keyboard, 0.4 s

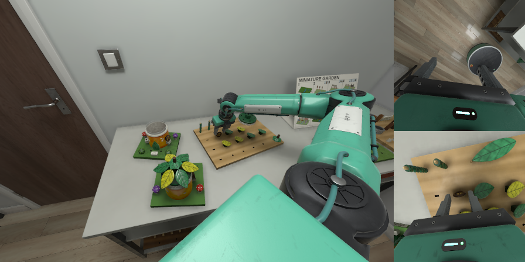R 126 538 589, -8 98 19, 92 0 40, 43. L -584 282 -151, 0 100 0, 79 0 61, 110. Base. Head -38 42. Camera 596, 0 67 74, 100 0 0

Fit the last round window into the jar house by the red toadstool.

R> f19
